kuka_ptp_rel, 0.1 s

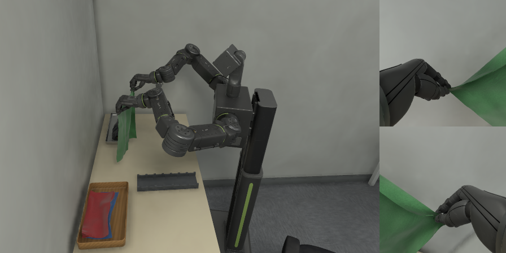R joints 124 38 -106 120 45 -74 94, 561 -84 427, 54 2 -84, 84 0 54, 0, tips 12 34 105, 18 44 106, 2 44 106, -11 38 103, -23 40 92. L joints 114 53 -96 124 42 -71 82, 561 150 426, 54 -5 -84, -84 0 -54, 0, tips 12 -37 104, 19 -41 105, 3 -36 104, -11 -38 102, -24 -40 91. Torso joints 735. Base. Camera 195 1270 1069, 3 -85 -52, -99 -8 7

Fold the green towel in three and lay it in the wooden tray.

R: PTP_REL {A1 0.67, A2 -0.17, A3 -0.67, A4 -0.01, A5 0.26, A6 0.38, A7 0.37}
L: PTP_REL {A1 0.11, A2 0.09, A3 0.06, A4 0.01, A5 0.19, A6 -0.01, A7 -0.14}
